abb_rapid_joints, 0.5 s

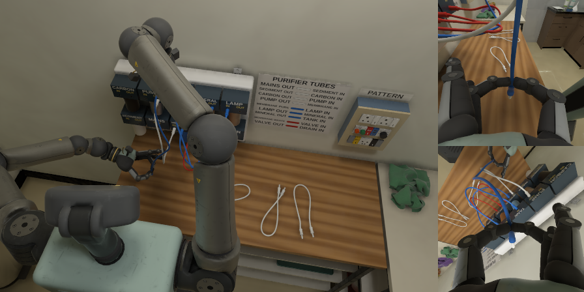R joints 154 -1 -126 68 -71 63 107, 555 2 596, 22 11 -97, 63 74 23, 0, tips 0 -10 129, 23 77 146, 0 7 131, -23 77 146. L joints 77 58 -105 103 -17 41 139, 478 77 180, -10 -93 -35, -99 12 -3, 2, tips 0 12 129, 23 -89 140, 0 -7 130, -23 -77 145. Torso joints 774. Base. Camera -131 -267 1329, 56 8 -83, 16 -99 2
T_ROB_R: MoveAbsJ [154.1,-1.1,-126.0,68.0,-71.3,62.6,107.2], vmax, fine, tool0;
T_ROB_R: g_MoveTo 0.0;
T_ROB_R: Set_thumb [0.0,-10.3,129.3];
T_ROB_R: Set_index [23.0,77.4,145.8];
T_ROB_R: Set_middle [0.0,7.0,131.5];
T_ROB_R: Set_ring [-23.0,76.7,145.7];
T_ROB_L: MoveAbsJ [77.0,57.7,-105.3,102.8,-17.0,40.8,139.3], vmax, fine, tool0;
T_ROB_L: g_MoveTo 1.5;
T_ROB_L: Set_thumb [0.0,12.2,128.6];
T_ROB_L: Set_index [23.0,-88.6,140.3];
T_ROB_L: Set_middle [0.0,-7.1,130.0];
T_ROB_L: Set_ring [-23.0,-77.5,145.0];
Set_torso [773.8];
Set_base [0.0,0.0,0.0];

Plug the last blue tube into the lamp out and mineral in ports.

T_ROB_R: MoveAbsJ [151.8,8.8,-120.8,78.4,-69.0,54.9,107.9], vmax, fine, tool0;
T_ROB_R: Set_thumb [0.0,0.1,122.7];
T_ROB_R: Set_index [23.0,77.3,145.8];
T_ROB_R: Set_middle [0.0,-10.0,119.9];
T_ROB_R: Set_ring [-23.0,76.7,145.8];
T_ROB_L: MoveAbsJ [86.7,59.3,-107.2,104.0,-26.8,43.9,131.2], vmax, fine, tool0;
T_ROB_L: g_MoveTo 0.0;
T_ROB_L: Set_thumb [0.0,2.5,123.1];
T_ROB_L: Set_index [23.0,-88.6,139.4];
T_ROB_L: Set_middle [0.0,8.0,120.6];
T_ROB_L: Set_ring [-23.0,-77.1,145.2];
Set_base [0.0,-0.1,0.0];
